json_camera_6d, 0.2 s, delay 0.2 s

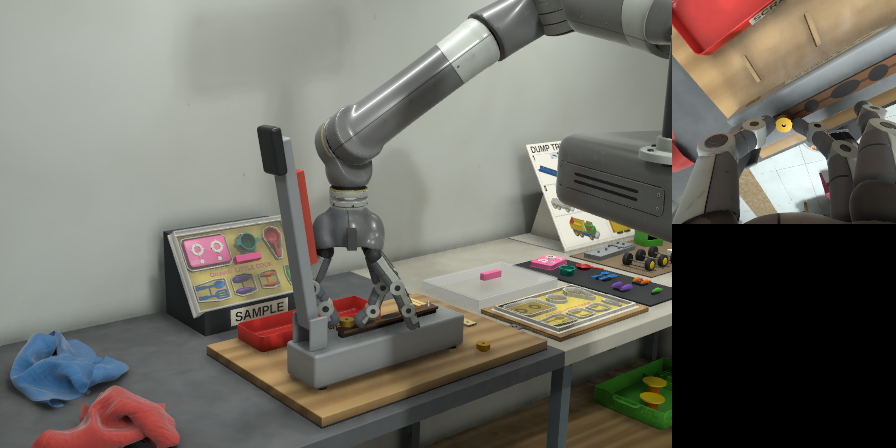R 17 142 1275, -1 97 23, 100 -1 8, 21, tips 0 -24 175, 30 100 174, 0 21 178, -30 100 174. Camera 543, 1 -97 -23
{"arm": {"position": [0.017, 0.142, 1.275], "rotation": [-0.084, -0.227, 0.970, 0.996, -0.009, 0.084], "gripper": 0.021, "thumb": [0.000, -0.024, 0.175], "index": [0.030, 0.100, 0.174], "middle": [0.000, 0.021, 0.178], "ring": [-0.030, 0.100, 0.174]}}

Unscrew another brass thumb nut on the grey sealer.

{"arm": {"position": [0.018, 0.142, 1.276], "rotation": [0.668, -0.165, 0.726, 0.744, 0.162, -0.648], "gripper": 0.026, "thumb": [0.000, -0.025, 0.174], "index": [0.030, 0.101, 0.174], "middle": [0.000, 0.023, 0.178], "ring": [-0.030, 0.101, 0.174]}}
